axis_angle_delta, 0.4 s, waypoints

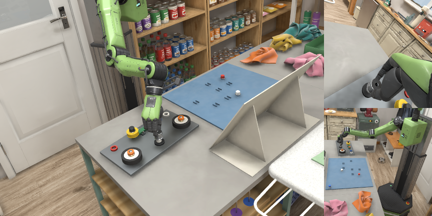R 547 -587 68, 0 0 -100, 22 -98 0, 15, tips 12 24 125, 16 65 126, 7 45 70, -10 41 63. Base. Camera 1098 -1326 760, -48 69 -54, 85 51 -12

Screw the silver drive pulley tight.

position: 0.0 0.0 0.0; rotation: 0.12 0.49 -0.86 0.1; gripper: 2.1; thumb: -0.2 -0.3 0.0; index: 0.2 0.4 0.0; middle: 0.0 0.0 -0.1; ring: 0.0 0.0 0.0
base: 0.0 0.0 0.0
